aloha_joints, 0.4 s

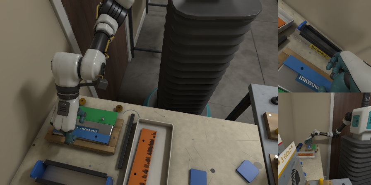R joints 9 38 89 31 -62 12, 486 -477 65, -1 0 -100, 98 -19 -1, 25, tips 16 19 106, 16 75 108, 6 43 74, -10 40 66, -22 39 59. Torso joints 446. Base. Camera 707 -260 610, -57 -3 -82, -3 100 -2
[0.155, 0.663, 1.556, 0.533, -1.084, 0.203, 0.26, 0.016, 0.019, 0.106, 0.016, 0.075, 0.108, 0.006, 0.043, 0.074, -0.010, 0.040, 0.066, -0.022, 0.039, 0.059, 0.446, 0.000, 0.000, 0.000]

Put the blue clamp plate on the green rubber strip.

[0.163, 0.642, 1.522, 0.520, -1.061, 0.185, 0.26, 0.016, 0.019, 0.107, 0.016, 0.075, 0.108, 0.006, 0.043, 0.075, -0.010, 0.040, 0.066, -0.022, 0.040, 0.059, 0.446, 0.000, 0.000, 0.000]
